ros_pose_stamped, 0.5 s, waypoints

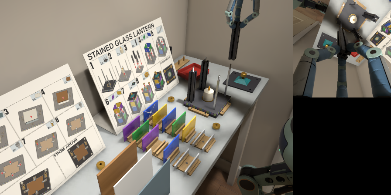R 273 -93 1103, 3 0 -100, 98 -17 3, 17, tips 0 -13 145, 17 9 146, -15 8 147. Base. Camera 158 774 1396, 39 -71 -58, -89 -46 -3
pose: {position: {x: 0.2731, y: -0.0927, z: 1.1034}, orientation: {x: 0.766, y: 0.643, z: 0.012, w: 0.013}}
gripper: {position: 0.0167}
thumb: {thumb_x: 0.0000, thumb_y: -0.0126, thumb_z: 0.1447}
index: {index_x: 0.0169, index_y: 0.0090, index_z: 0.1464}
middle: {middle_x: -0.0151, middle_y: 0.0084, middle_z: 0.1466}
base: {forward: 0.0000, left: 0.0000, turn_left: 0.000}

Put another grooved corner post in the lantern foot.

pose: {position: {x: 0.2696, y: -0.0900, z: 1.0968}, orientation: {x: 0.766, y: 0.643, z: 0.010, w: 0.009}}
gripper: {position: 0.0020}
thumb: {thumb_x: 0.0000, thumb_y: -0.0036, thumb_z: 0.1408}
index: {index_x: -0.0051, index_y: 0.0015, index_z: 0.1344}
middle: {middle_x: 0.0079, middle_y: 0.0024, middle_z: 0.1346}
base: {forward: 0.0000, left: 0.0001, turn_left: 0.000}
